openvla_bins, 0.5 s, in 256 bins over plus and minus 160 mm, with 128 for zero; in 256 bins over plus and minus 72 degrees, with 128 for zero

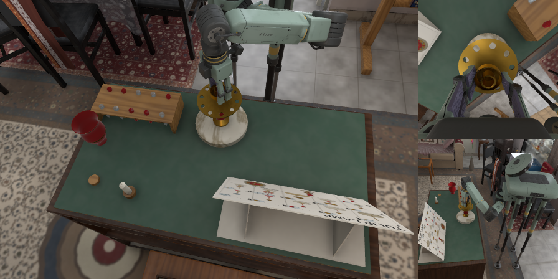R 28 -149 886, 8 47 88, -55 -72 43, 51. Base. Camera 920, -9 -47 -88

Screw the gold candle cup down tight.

128 128 128 128 128 128 140 128 128 128
